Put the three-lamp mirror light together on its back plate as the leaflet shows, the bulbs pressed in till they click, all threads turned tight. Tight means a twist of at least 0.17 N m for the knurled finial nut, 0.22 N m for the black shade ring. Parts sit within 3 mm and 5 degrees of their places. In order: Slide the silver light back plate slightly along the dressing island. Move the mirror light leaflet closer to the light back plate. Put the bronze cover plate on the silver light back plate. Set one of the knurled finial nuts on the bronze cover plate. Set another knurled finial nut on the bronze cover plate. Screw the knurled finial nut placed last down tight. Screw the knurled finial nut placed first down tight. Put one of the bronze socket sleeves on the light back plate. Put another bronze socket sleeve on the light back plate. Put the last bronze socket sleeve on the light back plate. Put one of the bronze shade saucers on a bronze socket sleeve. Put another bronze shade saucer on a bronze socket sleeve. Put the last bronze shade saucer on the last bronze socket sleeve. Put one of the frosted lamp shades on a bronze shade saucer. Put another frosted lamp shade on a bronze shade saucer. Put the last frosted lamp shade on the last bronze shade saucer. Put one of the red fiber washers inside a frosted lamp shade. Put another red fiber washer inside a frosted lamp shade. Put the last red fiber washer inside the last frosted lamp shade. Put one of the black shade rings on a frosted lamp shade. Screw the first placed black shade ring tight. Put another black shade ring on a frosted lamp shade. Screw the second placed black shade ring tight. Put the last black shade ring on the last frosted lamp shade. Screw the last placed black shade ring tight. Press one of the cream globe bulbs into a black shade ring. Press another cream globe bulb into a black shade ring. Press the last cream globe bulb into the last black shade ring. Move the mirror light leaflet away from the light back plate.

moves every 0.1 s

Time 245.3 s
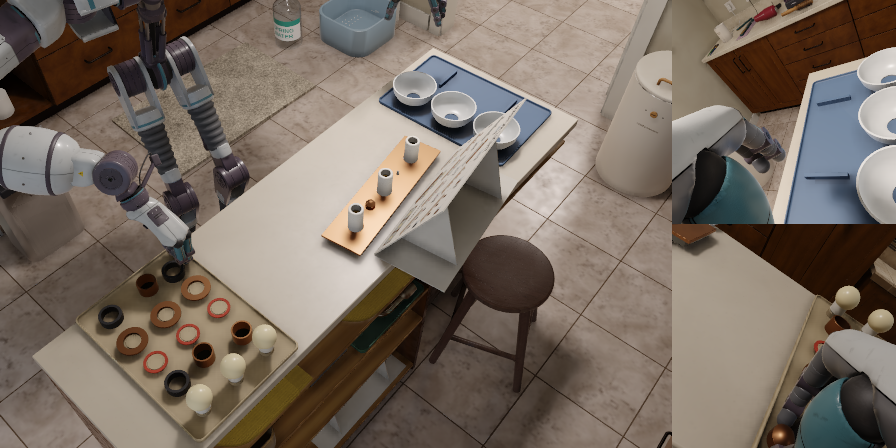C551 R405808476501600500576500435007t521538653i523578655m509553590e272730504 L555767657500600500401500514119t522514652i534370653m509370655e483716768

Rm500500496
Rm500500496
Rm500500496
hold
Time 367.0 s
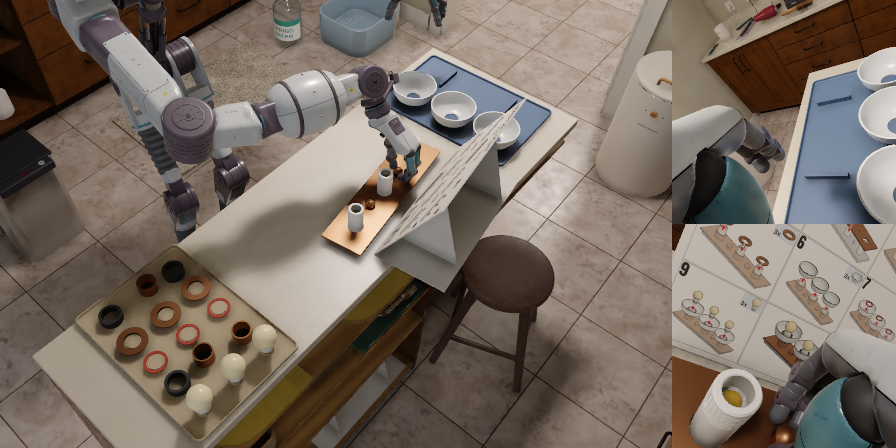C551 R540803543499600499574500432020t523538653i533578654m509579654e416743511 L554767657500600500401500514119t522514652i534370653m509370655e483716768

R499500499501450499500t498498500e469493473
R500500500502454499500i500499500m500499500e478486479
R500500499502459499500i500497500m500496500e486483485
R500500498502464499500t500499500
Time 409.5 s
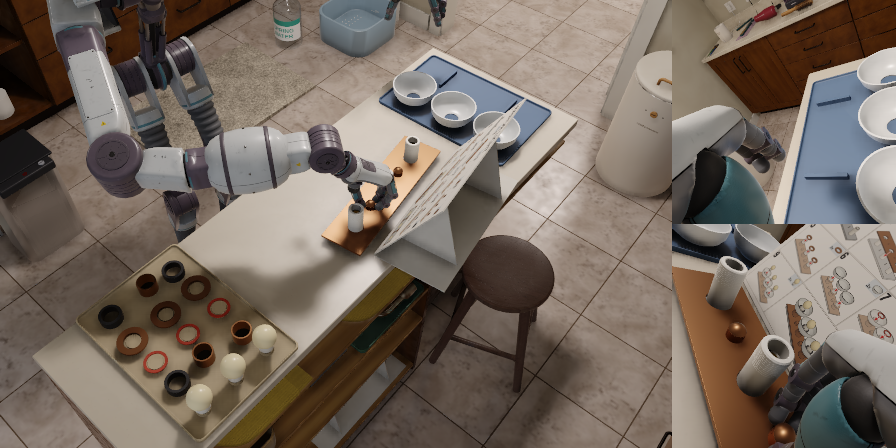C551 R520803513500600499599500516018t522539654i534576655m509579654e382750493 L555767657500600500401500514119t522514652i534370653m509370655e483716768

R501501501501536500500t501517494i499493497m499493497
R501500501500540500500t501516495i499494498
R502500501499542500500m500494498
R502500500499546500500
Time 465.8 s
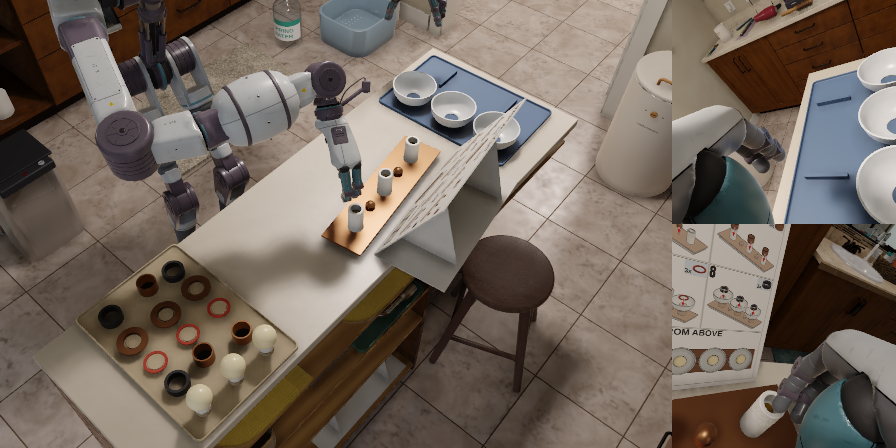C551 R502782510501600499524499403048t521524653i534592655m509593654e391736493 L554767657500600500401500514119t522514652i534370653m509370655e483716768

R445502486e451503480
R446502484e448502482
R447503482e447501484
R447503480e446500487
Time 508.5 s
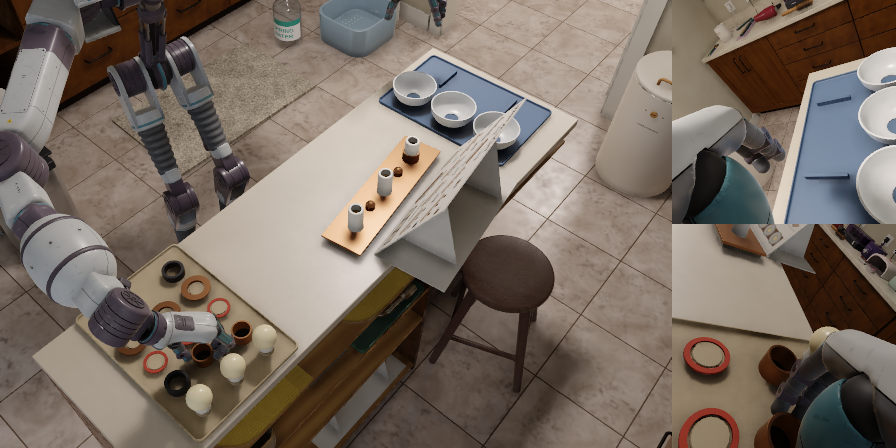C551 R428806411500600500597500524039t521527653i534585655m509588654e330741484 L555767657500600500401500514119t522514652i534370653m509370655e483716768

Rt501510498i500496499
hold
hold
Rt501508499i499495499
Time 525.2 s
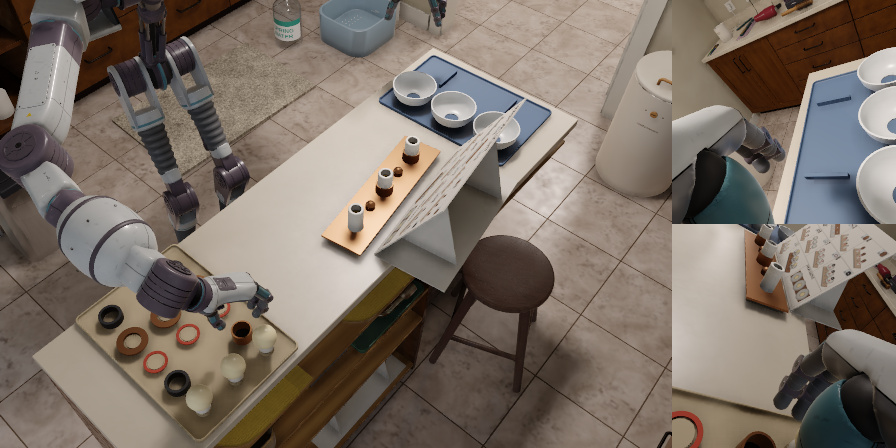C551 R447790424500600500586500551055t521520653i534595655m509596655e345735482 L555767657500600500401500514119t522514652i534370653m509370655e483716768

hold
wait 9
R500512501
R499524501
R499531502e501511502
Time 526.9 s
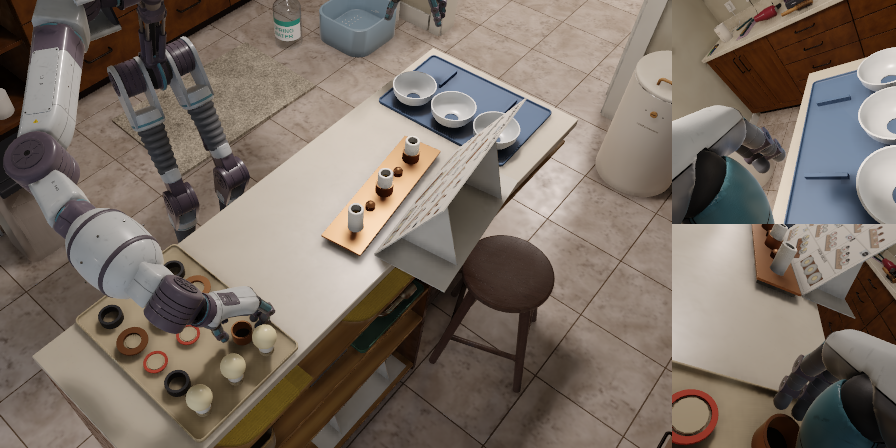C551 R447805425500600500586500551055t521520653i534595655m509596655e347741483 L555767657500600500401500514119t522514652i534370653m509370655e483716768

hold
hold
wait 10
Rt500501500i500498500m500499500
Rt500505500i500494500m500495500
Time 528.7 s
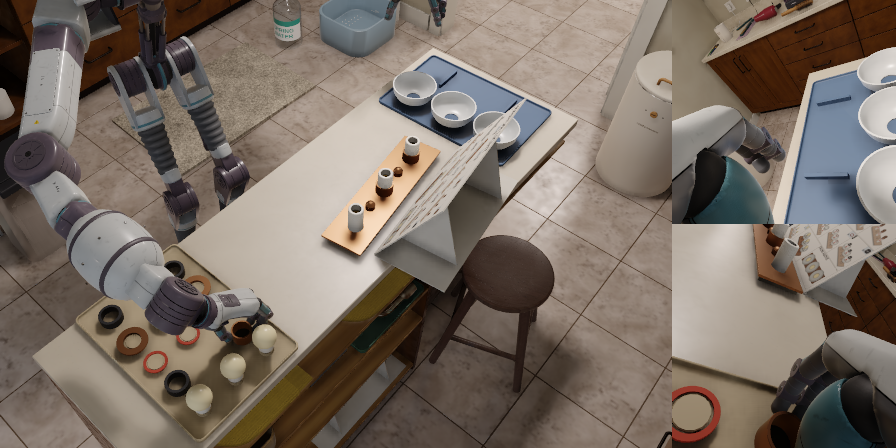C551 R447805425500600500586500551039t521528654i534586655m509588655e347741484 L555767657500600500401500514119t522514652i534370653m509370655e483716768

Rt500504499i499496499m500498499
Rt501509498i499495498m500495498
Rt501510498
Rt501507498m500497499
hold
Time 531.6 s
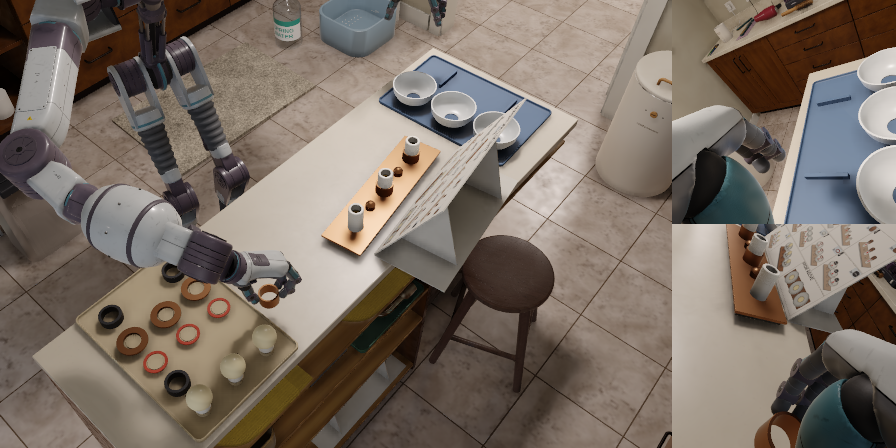C551 R462795442499600499591501542038t521527653i534585654m509587654e343738483 L555767657500600500401500514119t522514652i534370653m509370655e483716768

R537489544501507499500t501511498i500495499m500495498e505498500
R537488544501507499500t501512497i499493499m500494498e509496499
R536489543500507499500t501512498e512496499
R536487543500507499500e515495500
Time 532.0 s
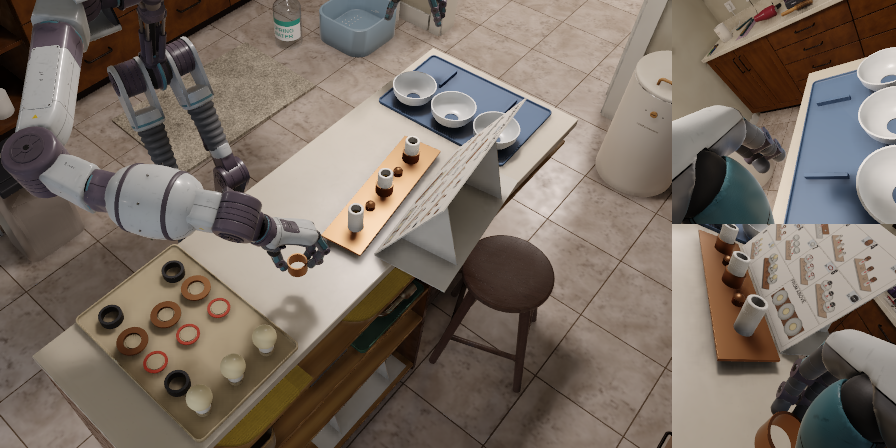C551 R479790461500600500595501531038t521528653i534585655m509587654e347736482 L555767657500600500401500514119t522514652i534370653m509370655e483716768

R536488543500507499500e518494500
R536489543500507500500e521494501
R536489543500507500500e524494501
R537488543500507499500e526493502
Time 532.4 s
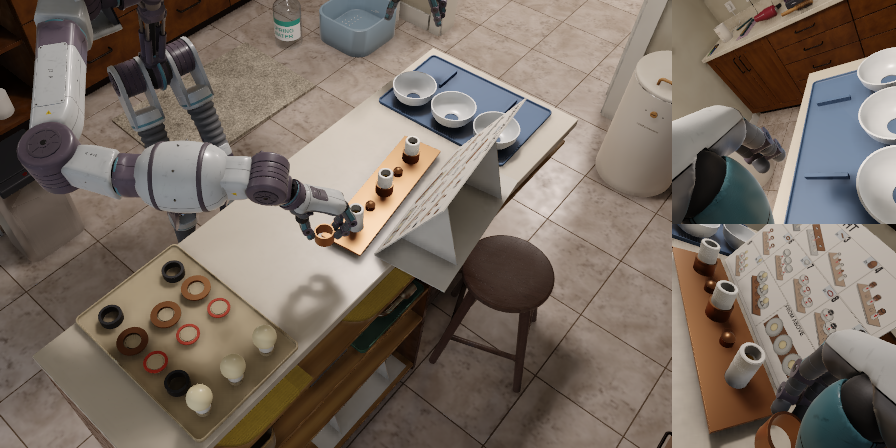C551 R492786477499600500598501522038t521528653i534585655m509587654e356734482 L555767657500600500401500514119t522514652i534370653m509370655e483716768

R536488543500507499500e528492503
R534488541500507499500e529492504
R531489537500506500500e528493505
R524493529500505500500e523495505
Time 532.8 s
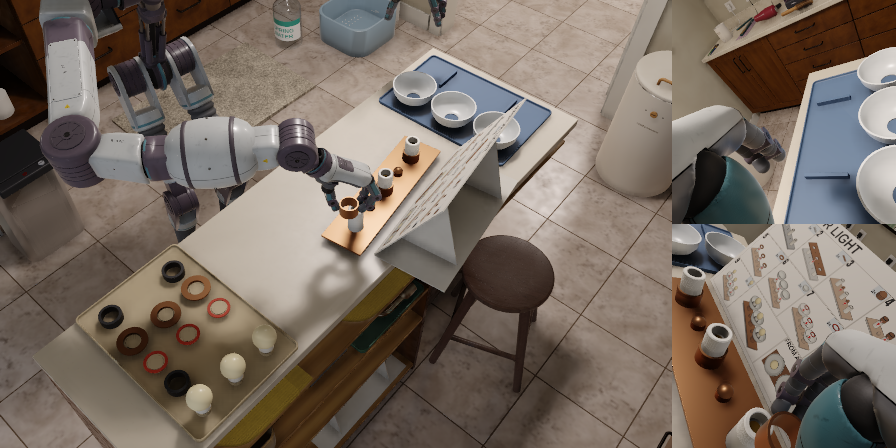C551 R508781495499600500599501512038t521528653i534585655m509587654e368730484 L555767657500600500401500514119t522514652i534370653m509370655e483716768

R517495520500503499500e515497504
R508498510500502499500t501511498i500494499m500495499
Rt500508498i500495499m500496499
R499499499
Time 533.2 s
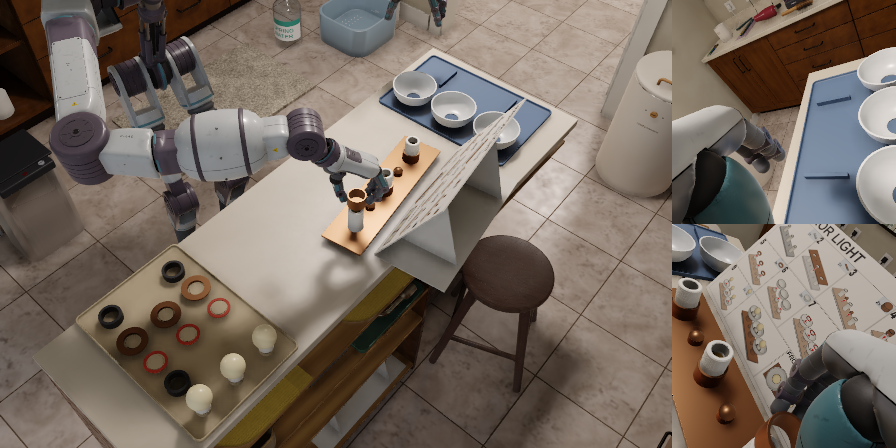C551 R511780499500600500600500509038t521528653i534585655m509587654e372730485 L555767657500600500401500514119t522514652i534370653m509370655e483716768

hold
Ri499496499
hold
hold
R500500500
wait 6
Rt501509499
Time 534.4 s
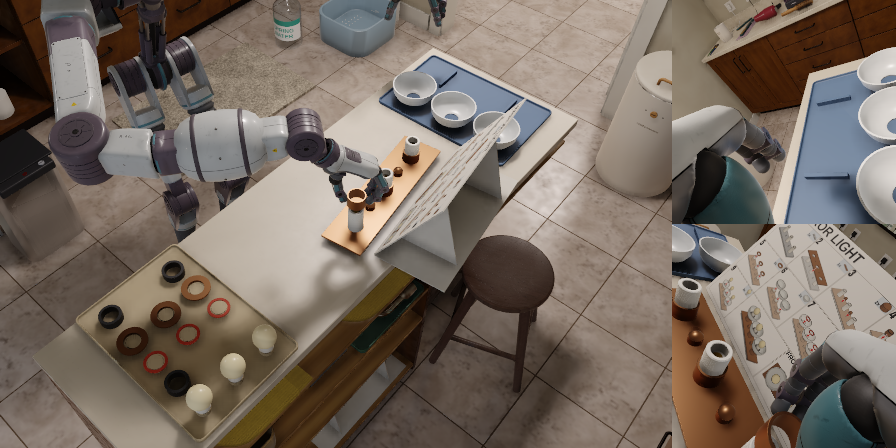C551 R511780499500600500600500509038t521528653i534585655m509587654e372730485 L555767657500600500401500514119t522514652i534370653m509370655e483716768

hold
hold
hold
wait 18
R500507501
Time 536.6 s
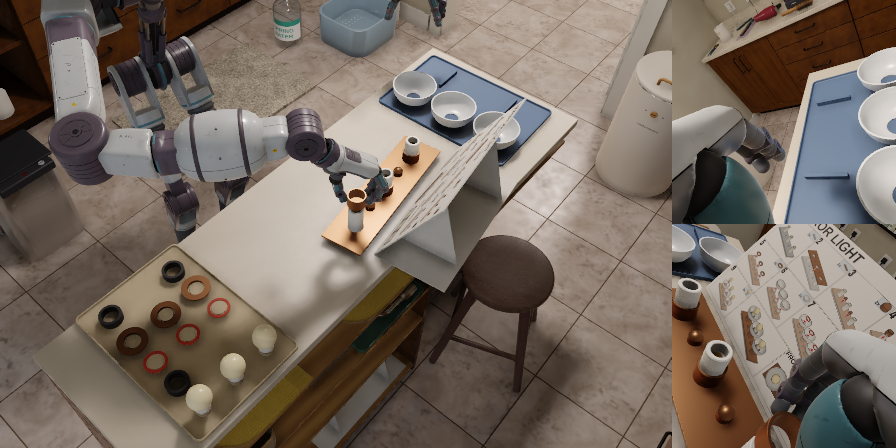C551 R511780499500600500600500509038t521528653i534585655m509587654e372730485 L555767657500600500401500514119t522514652i534370653m509370655e483716768

R499513501
R499516501
R500513500
R500516500
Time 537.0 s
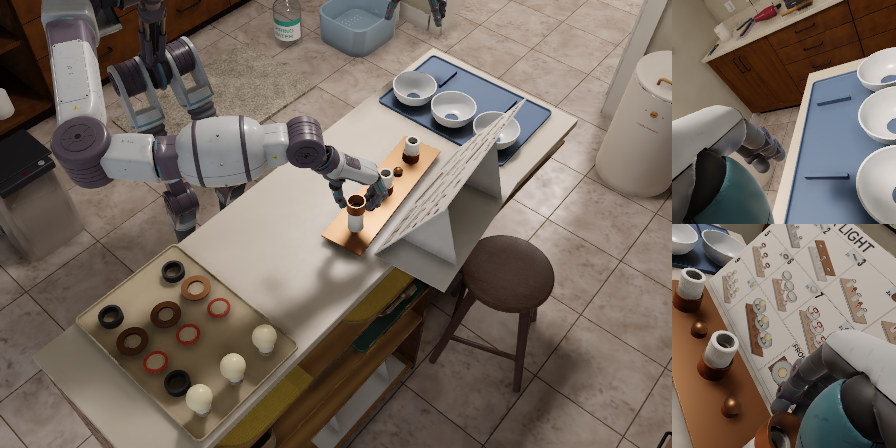C551 R511785499500600500600500509038t521528653i534585655m509587654e372733485 L555767657500600500401500514119t522514652i534370653m509370655e483716768

R500521500
R500526500t502509499e500511502
R500527500e500510502
R500525500
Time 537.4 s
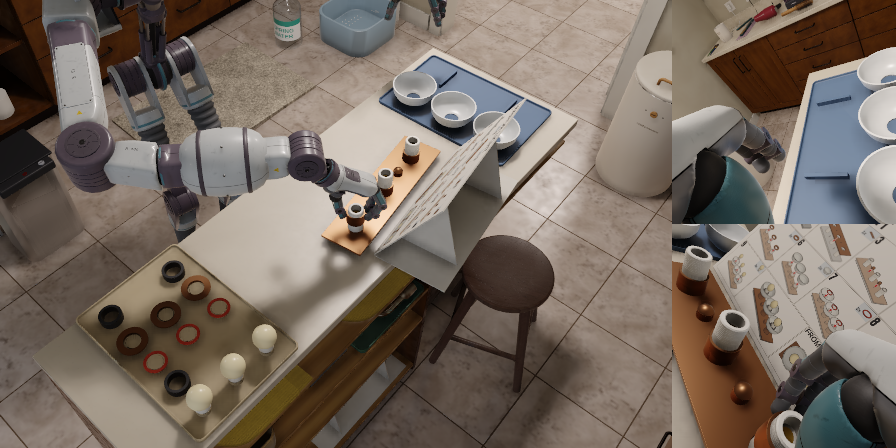C551 R511797499500600500600500509038t522528653i534586655m509587654e372737486 L555767657500600500401500514119t522514652i534370653m509370655e483716768

R500522501
R499514501
hold
R500500500
hold
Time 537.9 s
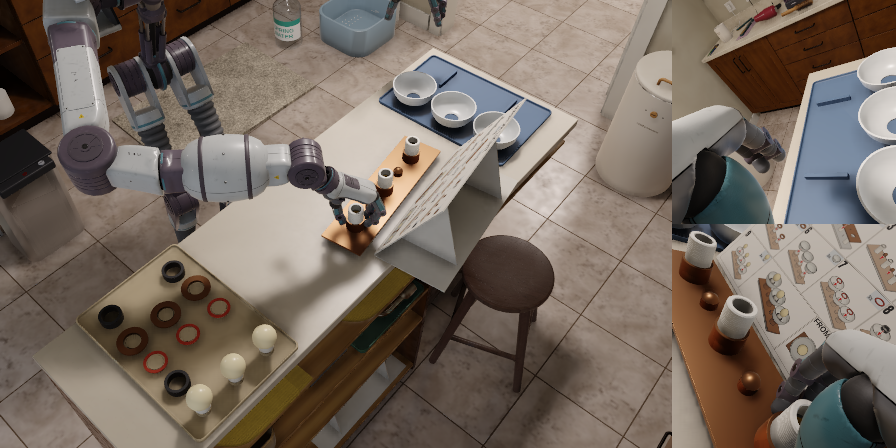C551 R511801499500600500600500509038t522528653i534586655m509587654e371740487 L555767657500600500401500514119t522514652i534370653m509370655e483716768

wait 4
Rt500509498i499495499
Rt500504499i500497499m500498499
Rt500499500i500501500m500501500
hold
Ri500501500m500501500
Rt500499500i500501500m500501500
Rt500498500i500502500m500502500
Rt500495500i500506500m500505500
Rt500494500i500508500m500506500
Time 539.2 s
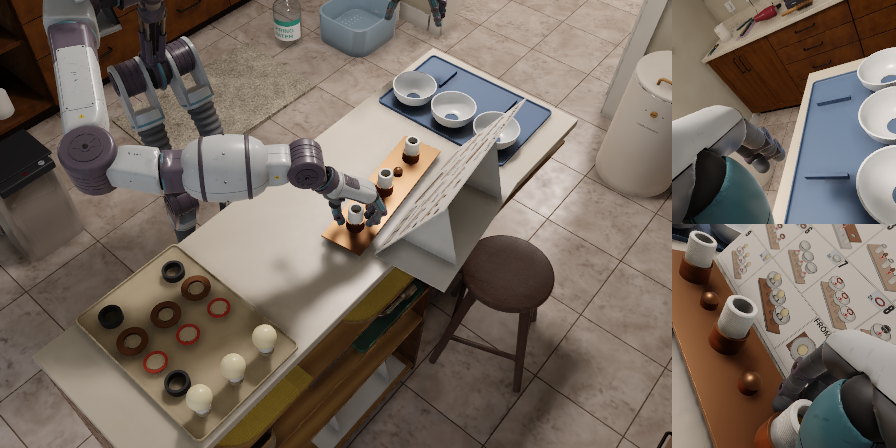C551 R511801499500600500600500509048t522523653i534591655m509592654e372740487 L555767657500600500401500514119t522514652i534370653m509370655e483716768

hold
Rt500498500
Rm500501500
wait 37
R500487500
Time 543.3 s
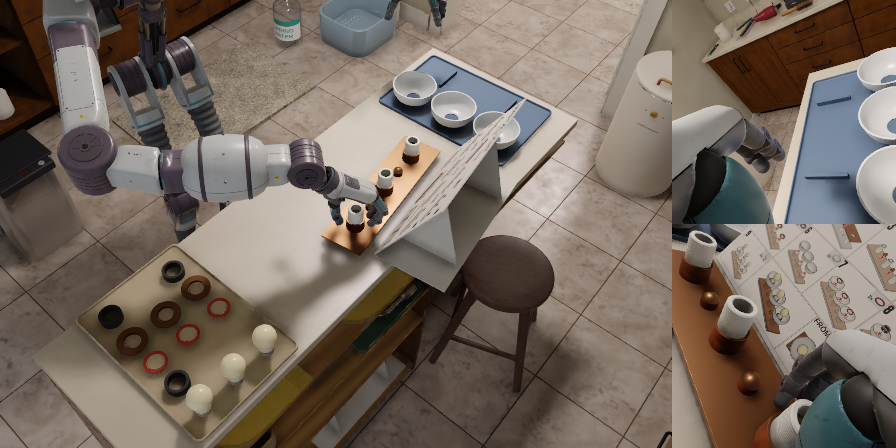C551 R511801499500600500600500509055t522520653i534596655m509596654e372740487 L555767657500600500401500514119t522514652i534370653m509370655e483716768

R500473500
R498459498e498478494
R492457496t499499500i499501500m500502500e493477493
R477465486t499495500i499505500m500505500e478482491
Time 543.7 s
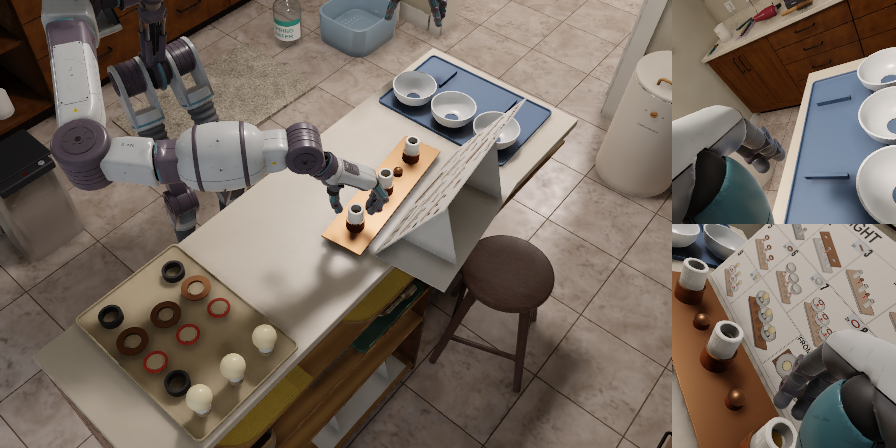C551 R510787498500600499600500509056t522520653i534596655m509596654e370733485 L555767657500600500401500514119t522514652i534370653m509370655e483716768

R461479477501499500500t500492500i500508500m500508500e462490490
R451493470t500491500i500509500m500508500e453497491
R449500469501498500500e451500493
R449504469e452501495
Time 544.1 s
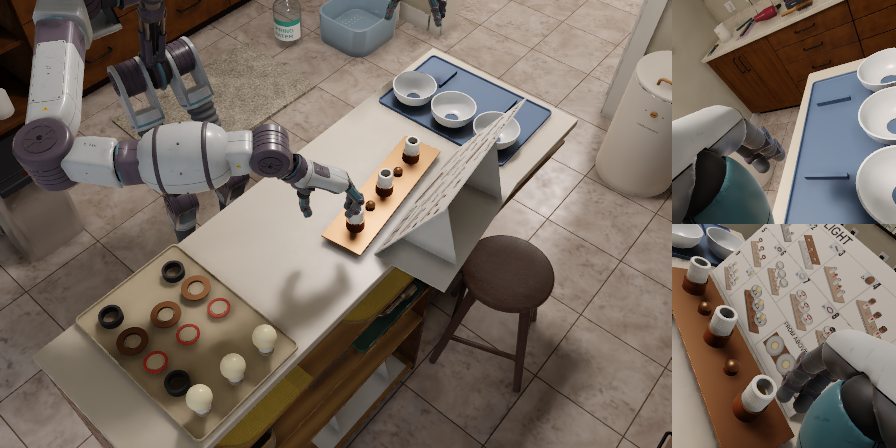C551 R492782488501600500599499510074t521511653i534606655m509605654e352731482 L554767657500600500401500514119t522514652i534370653m509370655e483716768

R450506470500499501500e453502498
R450505470500499501500e454501500
R450506470e455500502
R449507470501499501500e456501503
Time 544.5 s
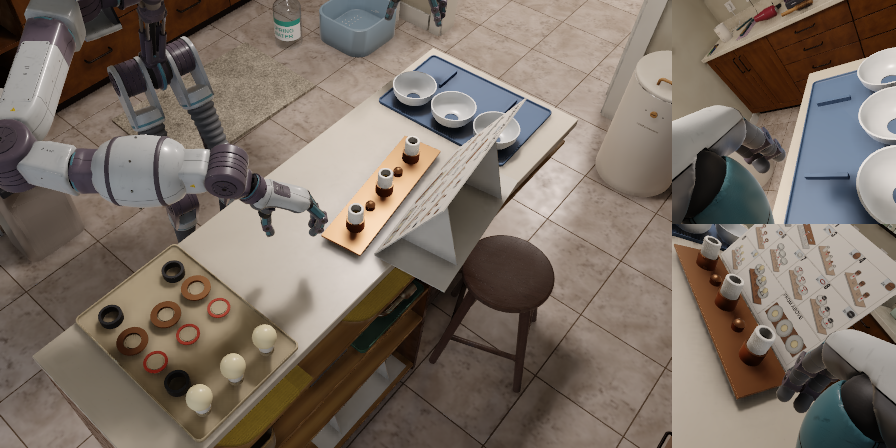C551 R471784476501600500599500512076t521510653i533606655m509606654e332731482 L555767657500600499401500514119t522514652i534370653m509370655e483716768

R449505470e458499504
R450506470500499501500e459499506
R450505470e461499507
R450505470500499500500e463499508
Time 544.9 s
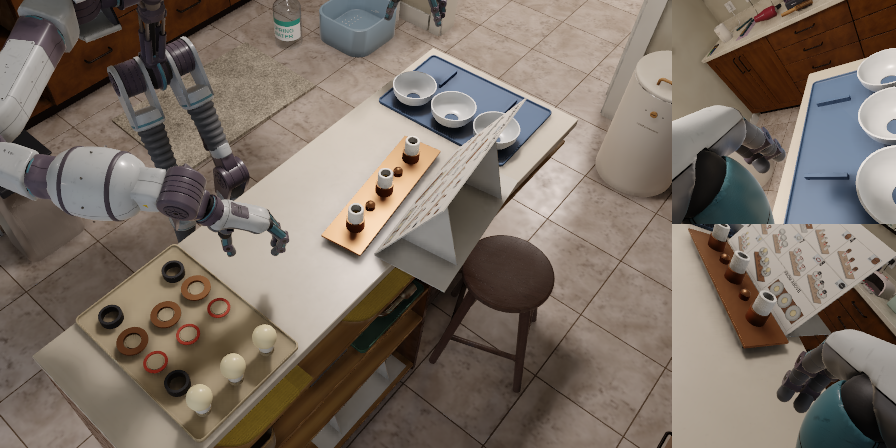C551 R450786463500600499599500513076t521510653i533606655m509606654e315731484 L555767657500600499401500514119t522514652i534370653m509370655e483716768

R450507470e465499509
R450505469501499500500e468497509
R450505470501499501500e469498510
R450506470500499501500e471498510
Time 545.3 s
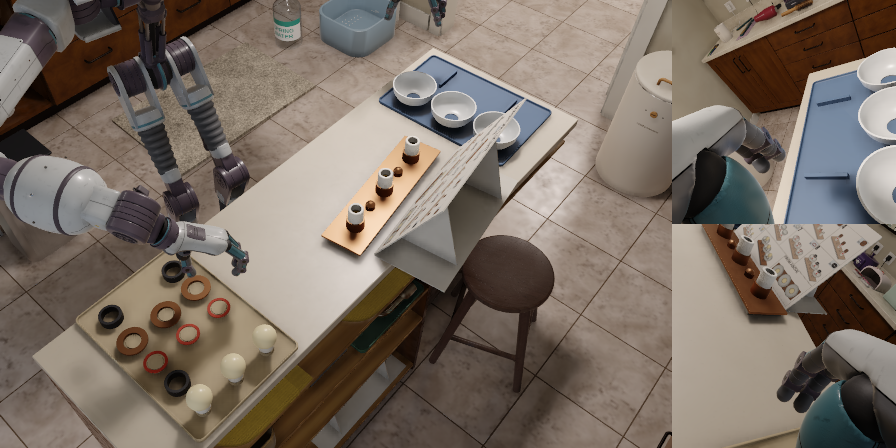C551 R432788453501600500599499515076t521510653i533606655m509606654e300730488 L554767657500600500401500514119t522514652i534370653m509370655e483716768

R451506470e474497510
R453504471500499500500e477496509
R457504475
R467504481500499501500
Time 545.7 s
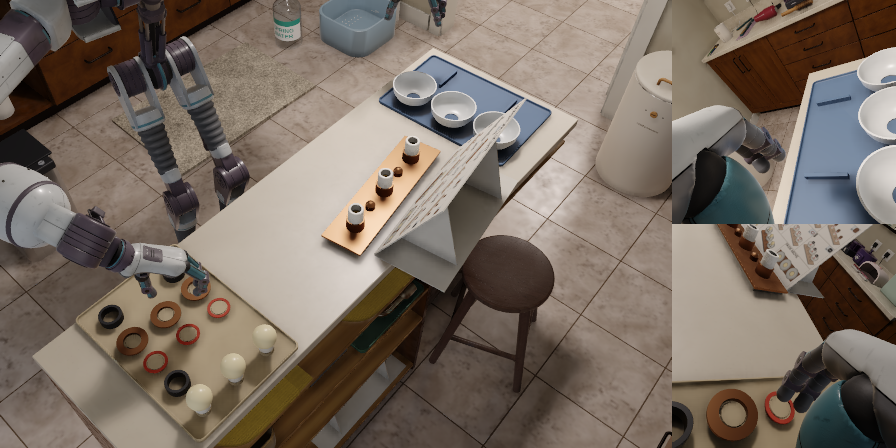C551 R409791440501600500599499516076t521510653i533606655m509606654e290729493 L554767657500600500401500514119t522514652i534370653m509370655e483716768

R479502487
R491501493
R498501498
hold
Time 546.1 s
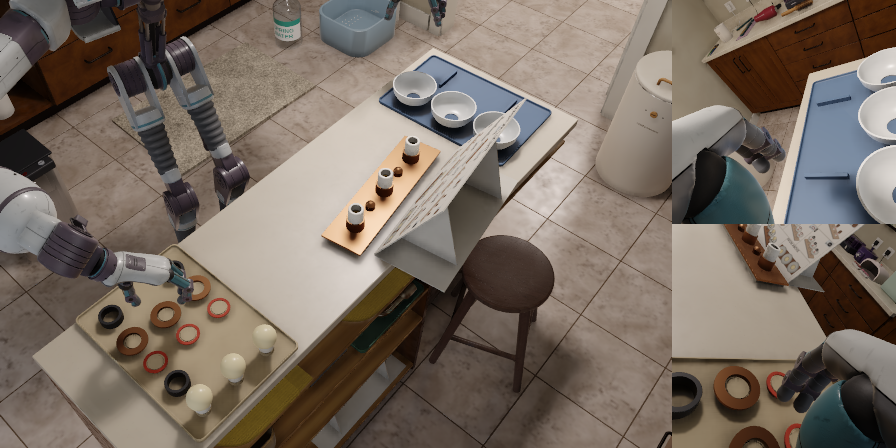C551 R404791436500600500599500517076t521510653i533606655m509606654e288729494 L554767657500600500401500514119t522514652i534370653m509370655e483716768

hold
hold
hold
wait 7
R499512500
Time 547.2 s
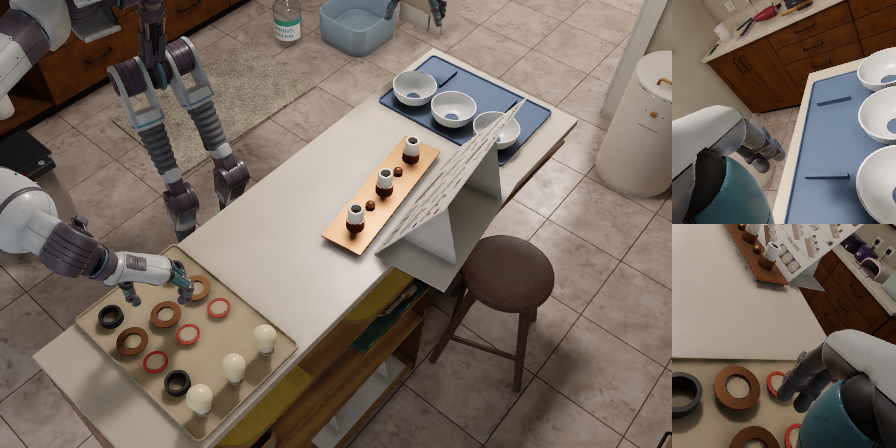C551 R404791436500600500599500517076t521510653i533606655m509606654e288729494 L555767657500600500401500514119t522514652i534370653m509370655e483716768

R499524501
R499531501
R500527500
R499524500e502505500
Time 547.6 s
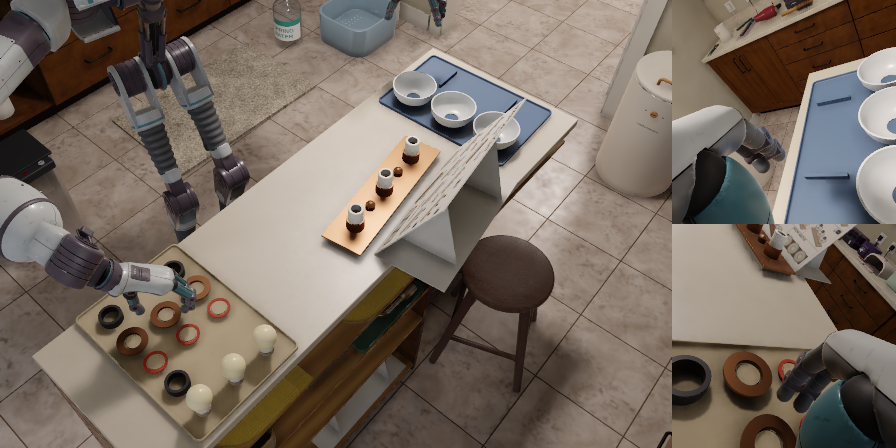C551 R404802437500600500599500517076t521510653i533606655m509606654e289733494 L555767657500600500401500514119t522514652i534370653m509370655e483716768

R500520500e502503500
R500512500
hold
hold
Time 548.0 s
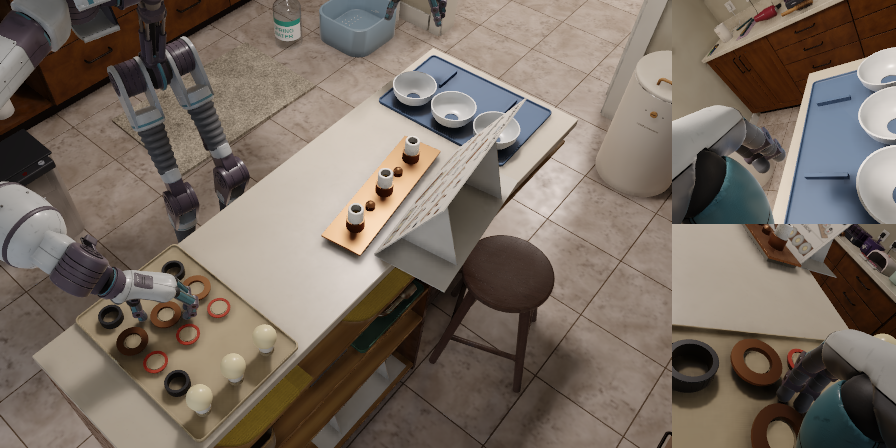C551 R403807437500600500599500517076t521510653i533606655m509606654e289734494 L555767657500600500401500514119t522514652i534370653m509370655e483716768

hold
hold
R500500500
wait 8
Rt500504500i500498500m500497500
Rt500508500i500494500m500494500
Rt500511500i500491500m500491500
Rt500510500i500490500m500490500
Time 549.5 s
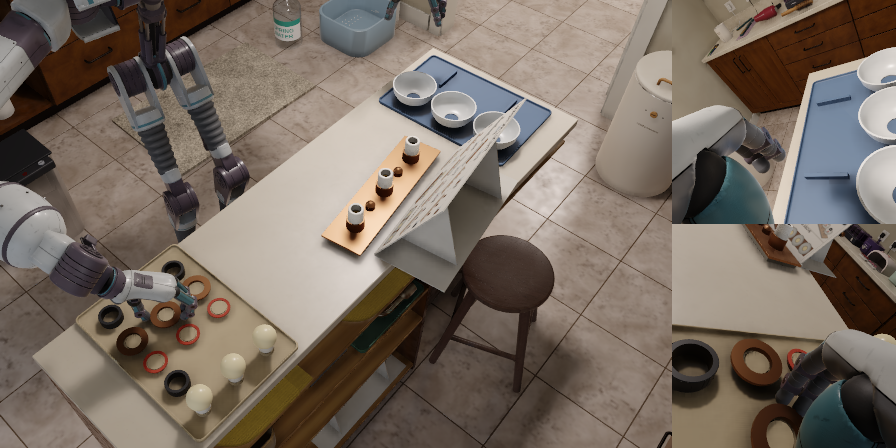C551 R403807437500600500599500517062t521517653i533600655m509600655e289734494 L555767657500600500401500514119t522514652i534370653m509370655e483716768

Rt500498500i500495500m499500500
Rt500503500i500499500m500499500
Rt501511499i500498500m500497499
Rt501517498i499495499m500493498
hold
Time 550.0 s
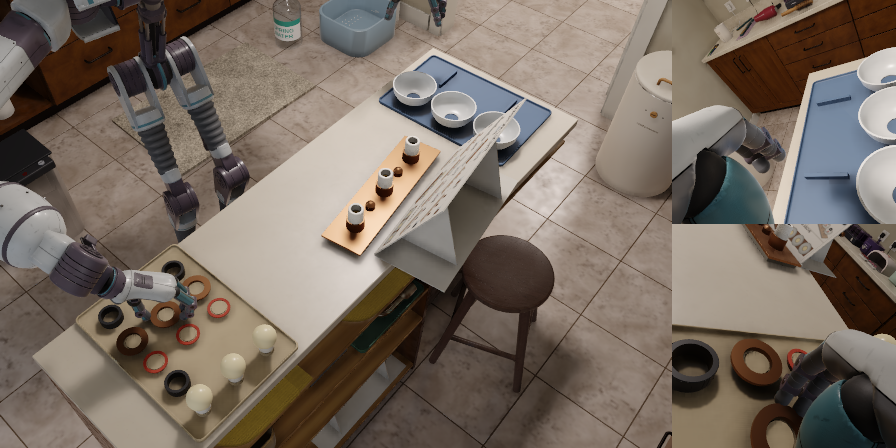C551 R403807437500600500599500517060t522518653i534599655m509599654e289734494 L555767657500600500401500514119t522514652i534370653m509370655e483716768

Rt501516498i499491499m500491498
hold
hold
Rt500516498
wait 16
R502488501
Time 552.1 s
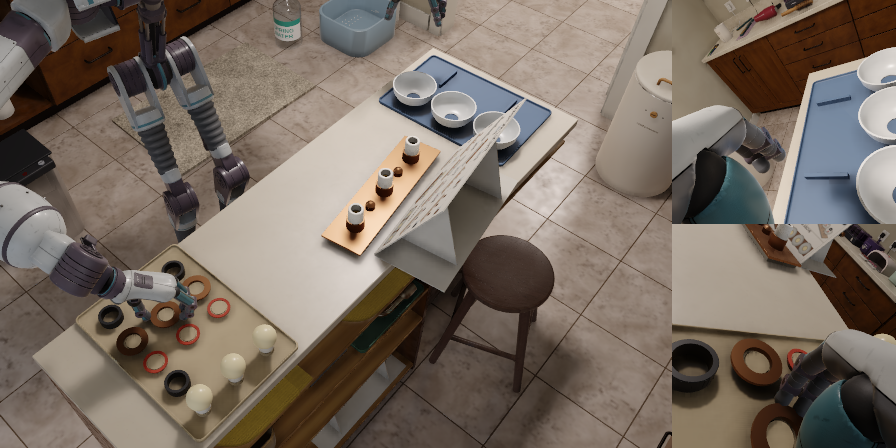C551 R403807437500600500599500517060t522518653i534598655m509599654e289734494 L555767657500600500401500514119t522514652i534370653m509370655e483716768

R505476504
R517470514
R528474526
R538481533e512495493
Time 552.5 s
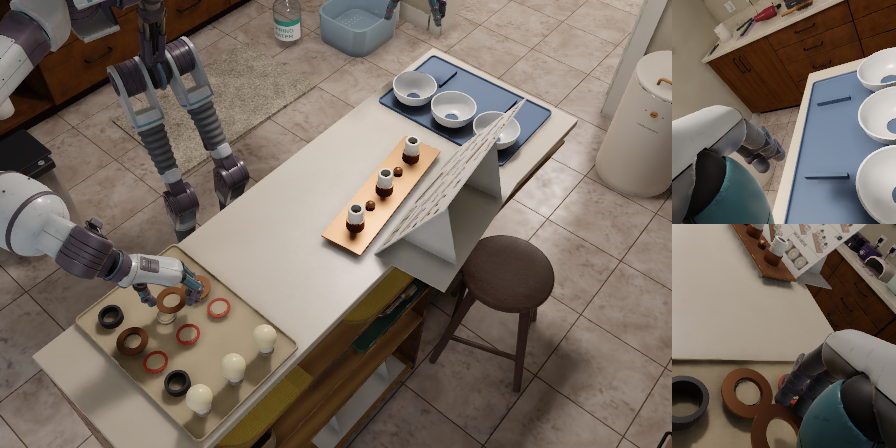C551 R410797442500600500599500517060t521518653i534598655m509599654e290732493 L554767657500600500401500514119t522514652i534370653m509370655e483716768

R542488535e516497492
R544493536e519501492
R544494536e522502492
R543495537e525503491
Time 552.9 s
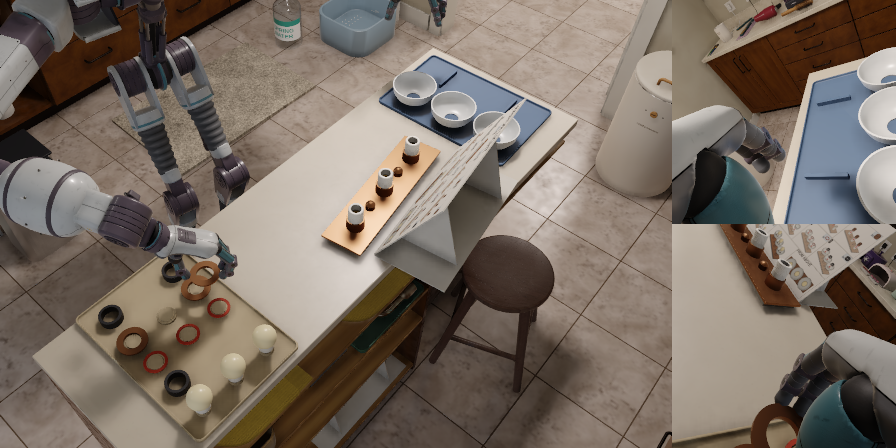C551 R428793456499600500599501517060t521518653i534598655m509599654e298731489 L555767657500600500401500514119t522514652i534370653m509370655e483716768

R543495537e526503491
R543495537e528503491
R544494536e531502492
R543495536e533503492
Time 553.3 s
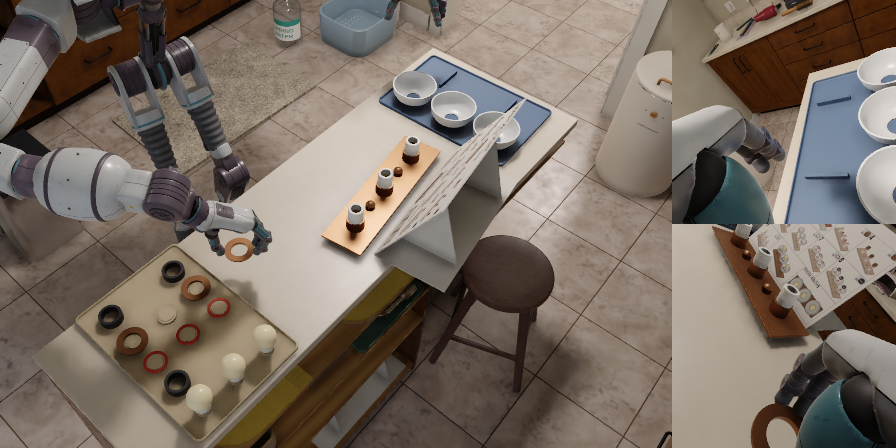C551 R443791469499600500599501517060t521518653i534598655m509599654e310732486 L555767657500600500401500514119t522514652i534370653m509370655e483716768

R543495537e535503493
R543496537e537503493
R544493536e539501494
R543495537e541502496
